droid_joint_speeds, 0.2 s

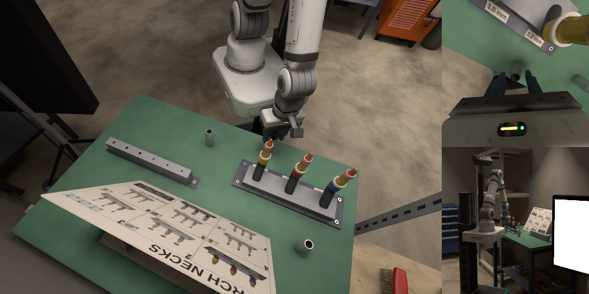R joints -84 21 135 -1 24 1, 102 358 77, 0 -1 -100, 99 -11 0, 43. Torso joints 515. Base. Camera 384 658 609, -18 -51 -84, -95 32 1

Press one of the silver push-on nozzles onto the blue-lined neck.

[0.00, 0.29, 0.02, -0.01, -0.31, 0.01, 0.61, 0.000, 0.000, 0.000, 0.00]
